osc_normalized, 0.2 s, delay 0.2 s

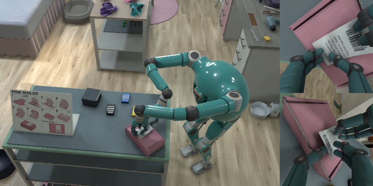R 573 55 945, 70 32 -65, 72 -23 66, 14, tips 0 -6 145, 12 25 148, -12 25 146. L 663 87 935, 3 -1 -100, -93 36 -3, 11, tips 0 14 145, 12 -14 147, -12 -14 146. Base. Camera 1108 1069 2467, -29 -62 -73, -91 41 0

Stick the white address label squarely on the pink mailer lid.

[-0.003, 0.000, -0.003, 0.001, 0.023, -0.001, 0.78, 0.000, 0.000, 0.000, 0.000, 0.000, 0.000, 0.000, 0.000, 0.000, 0.000, 0.000, 0.000, 0.000, 0.000, 0.000, 0.77, 0.000, 0.007, 0.003, 0.000, -0.003, 0.007, 0.000, 0.000, 0.000, 0.000, 0.000, 0.000]
